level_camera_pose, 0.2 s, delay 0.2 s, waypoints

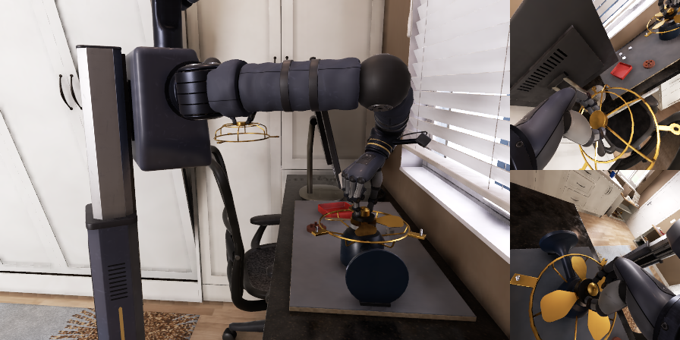R 258 297 827, 0 100 0, -82 0 -57, 16, tips 15 25 124, 15 69 125, 6 43 74, -10 40 66, -21 39 59. L -54 129 1357, -1 100 0, -100 -1 8, 33, tips 15 -23 125, 23 -71 126, 7 -72 125, -10 -43 56, -22 -42 51. Base. Camera 454, 0 23 97, 100 2 0
R564574457500600500418500443016t500500500i500500500m500500500r500500500l500500500 L486532589499600500400499508033t500500500i500500500m500500500r500500500l500500500 B500500500

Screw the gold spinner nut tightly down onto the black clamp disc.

R565574457500600500416500446000t501505499i501493498l501500499 L486532589499600500400499508018t502483496i501509498m498509497
